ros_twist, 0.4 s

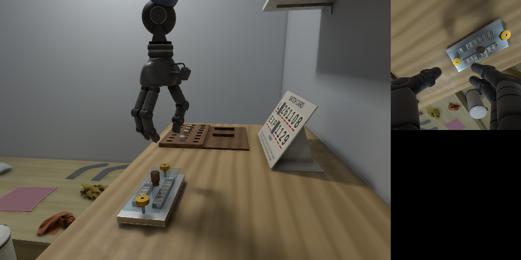R 287 -653 952, 0 0 -100, -86 52 0, 60, tips 0 -42 176, 15 41 178, -15 41 178. Base. Camera -298 -848 1122, 94 18 -27, 19 -98 -1

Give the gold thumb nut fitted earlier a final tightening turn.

finished: true
